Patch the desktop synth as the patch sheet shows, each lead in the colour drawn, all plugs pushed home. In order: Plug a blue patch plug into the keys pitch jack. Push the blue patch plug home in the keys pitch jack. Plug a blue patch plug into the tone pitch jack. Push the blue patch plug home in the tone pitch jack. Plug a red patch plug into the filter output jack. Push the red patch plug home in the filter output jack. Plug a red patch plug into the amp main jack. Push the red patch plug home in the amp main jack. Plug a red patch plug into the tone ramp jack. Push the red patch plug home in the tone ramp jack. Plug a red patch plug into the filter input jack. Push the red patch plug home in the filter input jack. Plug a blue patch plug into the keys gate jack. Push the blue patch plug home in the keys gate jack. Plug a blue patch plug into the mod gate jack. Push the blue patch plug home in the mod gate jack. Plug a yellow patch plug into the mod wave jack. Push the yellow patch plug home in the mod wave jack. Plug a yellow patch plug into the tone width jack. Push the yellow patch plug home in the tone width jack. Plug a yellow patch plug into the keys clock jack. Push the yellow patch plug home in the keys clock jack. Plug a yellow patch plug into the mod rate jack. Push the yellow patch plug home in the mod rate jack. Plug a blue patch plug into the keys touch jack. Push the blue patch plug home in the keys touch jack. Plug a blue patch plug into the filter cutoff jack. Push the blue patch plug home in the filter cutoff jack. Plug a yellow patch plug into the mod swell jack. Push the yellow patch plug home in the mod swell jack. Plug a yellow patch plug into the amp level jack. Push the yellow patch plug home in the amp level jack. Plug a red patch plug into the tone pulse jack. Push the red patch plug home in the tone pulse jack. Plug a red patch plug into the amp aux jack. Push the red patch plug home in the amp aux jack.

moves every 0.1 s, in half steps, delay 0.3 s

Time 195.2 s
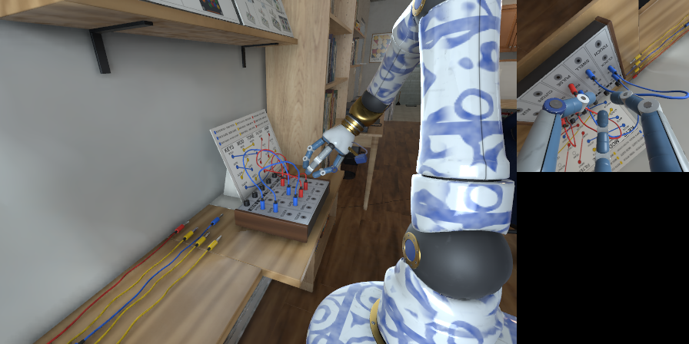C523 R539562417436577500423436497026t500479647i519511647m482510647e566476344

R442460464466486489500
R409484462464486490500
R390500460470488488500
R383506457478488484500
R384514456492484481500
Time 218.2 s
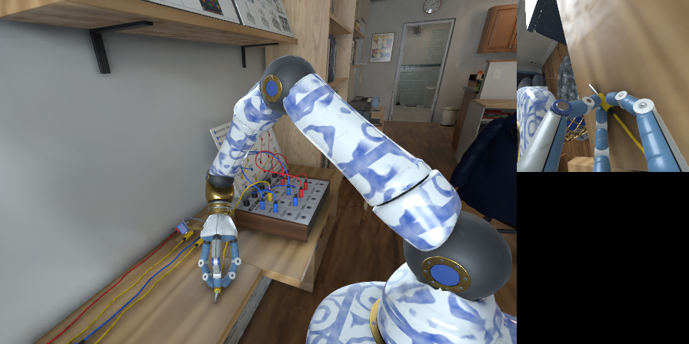C523 R473608356503571429498571571010t500488645i514506646m488504646e513504362

R500470500
hold
hold
hold
R500492500
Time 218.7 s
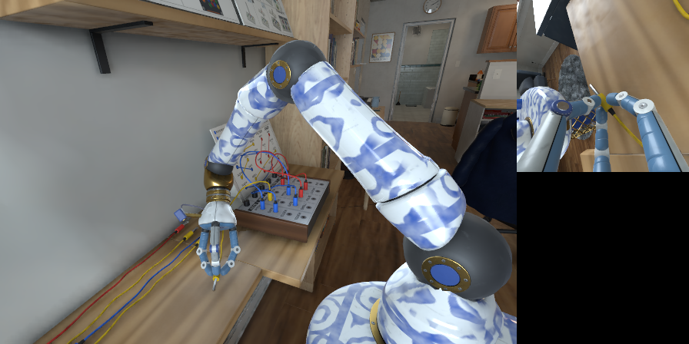C523 R474600356503571429498571571010t500488645i514506646m488505646e516500359

R500482500
R504466502502502503500
R511450504505504506500
R531440511509504511500
R553438522511506517500
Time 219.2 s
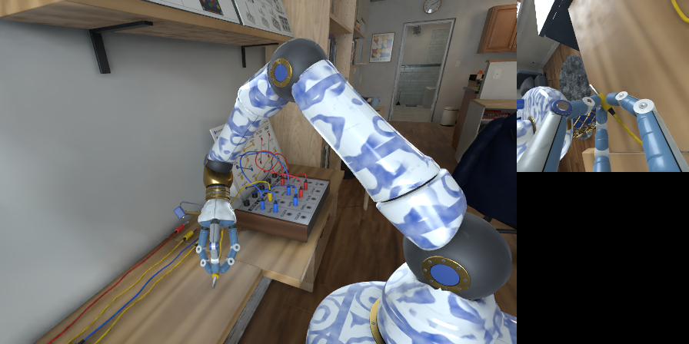C523 R474596356501571430497570571010t500488645i514506646m488505646e517497358

R577440534514508522500
R595446543516508523500
R604450548516508523500
R605454547514508524500
R604456548517502528500
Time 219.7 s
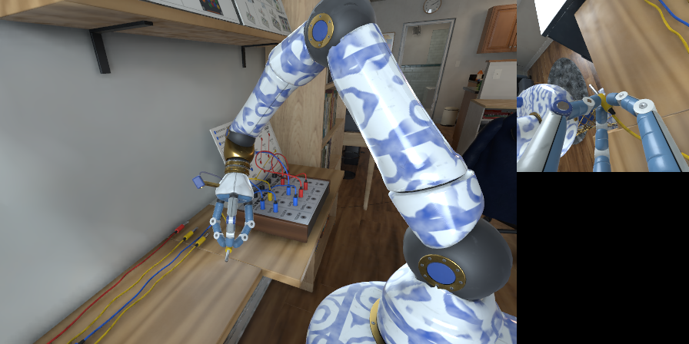C523 R487581363486577438492562578010t500488645i514506646m488505646e537482348

R599460552520492532500
R590470559528478539500
R581480568535466544500
R573490577541458549500
R565496583545456548500
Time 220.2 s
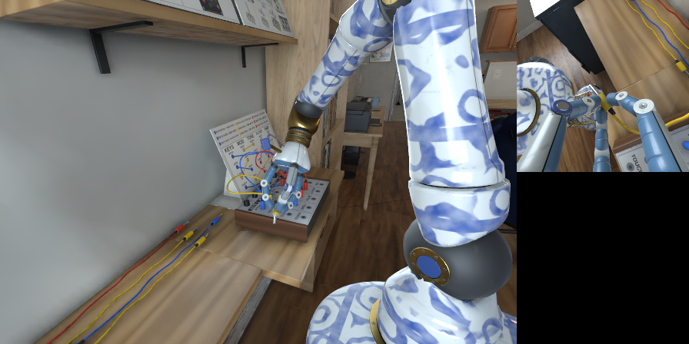C523 R516569378461579453472539588010t500488645i514506646m488505646e553475340

R563500587549454546500
R562500589550454545500
R562502591552452540500
R557502592554450536500
R533502591553448532500
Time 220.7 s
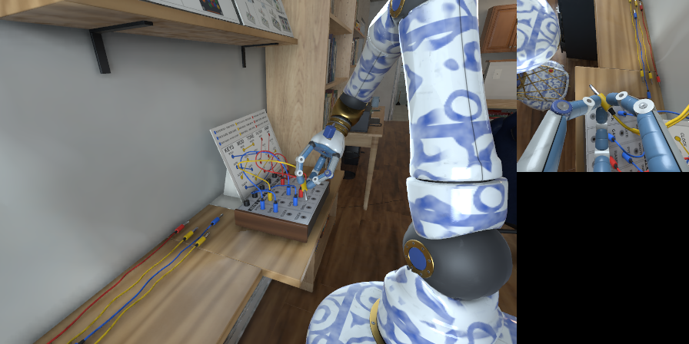C523 R534567402442574465432481571010t500488645i514506646m488505646e560480353

R504502589552444528500
R463504582553444525500
R431506577551444523500
R413506571546450523500
R407510566540458519500
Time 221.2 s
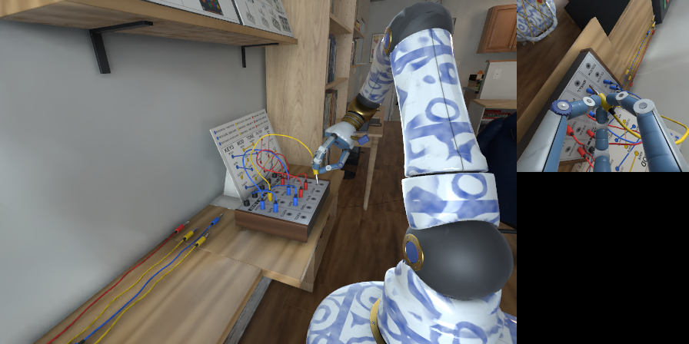C523 R540567424438571468422440518010t500488645i514506646m488505646e565492371

R416522555530470515500
R433536545519482511500
R460546526509492505500t500501500i495499498
R479546512
R490536503
